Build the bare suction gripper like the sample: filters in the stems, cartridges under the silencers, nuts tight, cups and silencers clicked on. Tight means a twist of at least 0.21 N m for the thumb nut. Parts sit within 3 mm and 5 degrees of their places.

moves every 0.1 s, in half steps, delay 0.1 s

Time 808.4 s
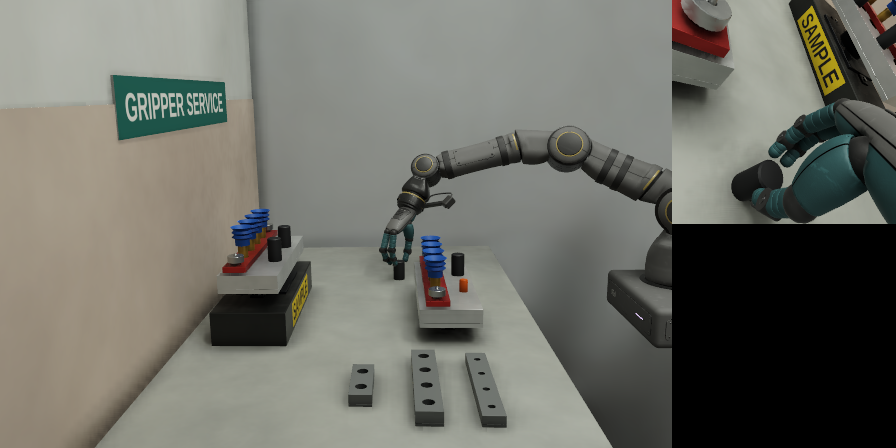C511 R536590603500600500423500436026t512520604i520557606m506559605e630530607

R500512502t500504500i500493500m500495500
Rt500504500i500493499m500495500
Rt500499500i500499499m500497500
Rt501510497i499495498m499497498
Rt502520494i498491497m499493497
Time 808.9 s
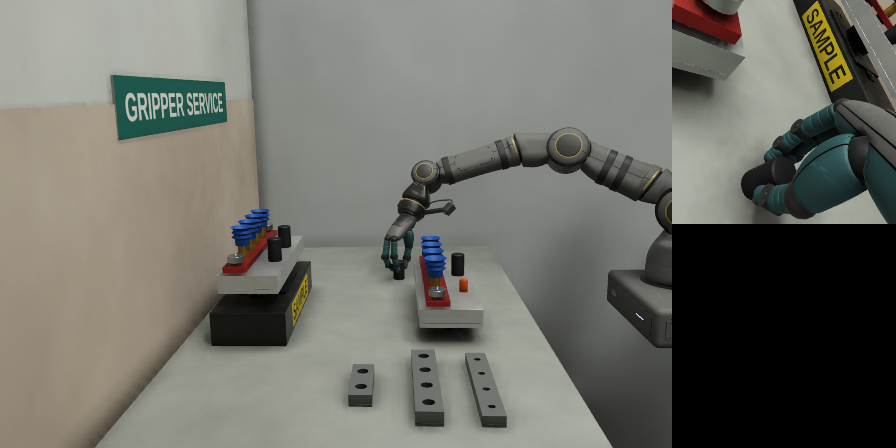C511 R536592603500600500423500436019t512521605i520552605m506554605e630531607

Rt503527489i498487495m499490495
Rt503525490
R500496500i498486495m500488495
R500484500500496500500t503523491
R500466498500492500500
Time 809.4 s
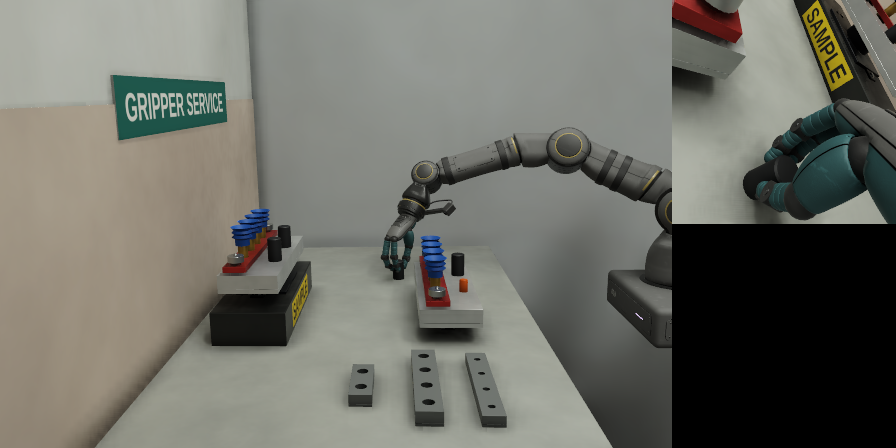C511 R536592603500600500423500436015t512525604i521551605m506554605e630531607

R502442492500486500500t503524491i497487495
R505422482500484500500
R511406462500480500500
R516398445500480500500
R523398427500478500500
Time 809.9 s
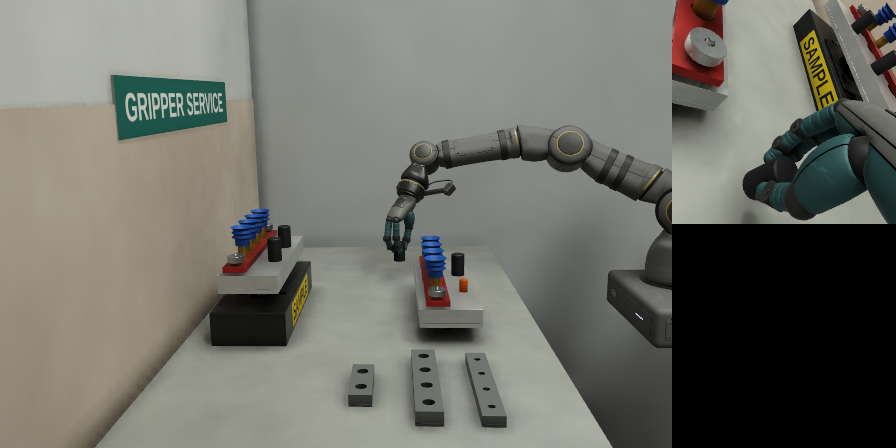C511 R537576599499600500431500427015t512525604i521550605m506554605e630527604

R525406415500480498500
R527416403500480498500
R530426395500480500500
R534438389500478500500
R536448385498478500500
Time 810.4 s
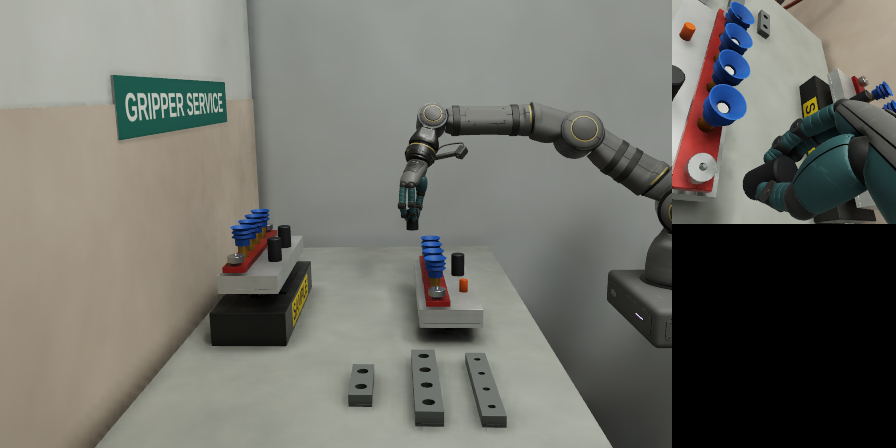C511 R543556578499600501444500417015t512525604i521550605m506554605e633519596

R534460381498478498500
R534472377498480500500
R536488375500480500500
R536502375500480500500t505524491
R534528383500478500500
